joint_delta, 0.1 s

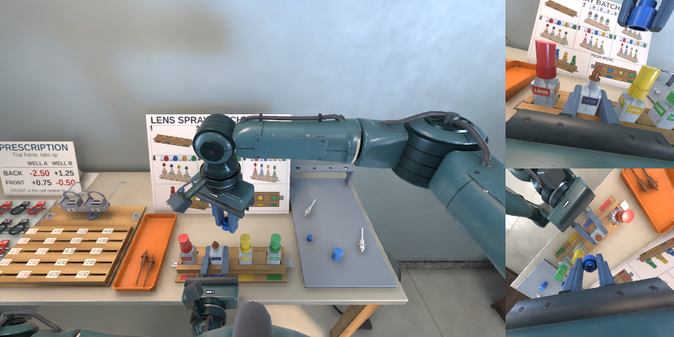R joints 88 6 -92 91 88 -88 -65, 404 56 966, -1 0 -100, 50 86 -1, 24. L joints 29 31 -97 108 -59 -90 -76, 402 88 850, 100 2 -8, 2 -100 -1, 31. Torso joints 424. Base. Head 0 40. Camera 114 0 1361, 76 0 -64, 0 -100 0

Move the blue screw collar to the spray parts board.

R509587493571505505729491 L500500500501500500499490 B500500500 E499500
